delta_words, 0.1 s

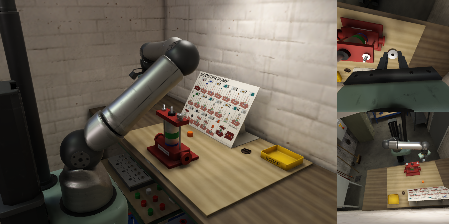R -80 375 1123, 0 99 11, -73 -8 68, 27. Base. Camera 597, 0 35 94, 100 1 0

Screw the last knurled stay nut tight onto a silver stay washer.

R right 25 up 23 near 21 tipnear 3 ccw 22 tipright 1 close 27 B500500500
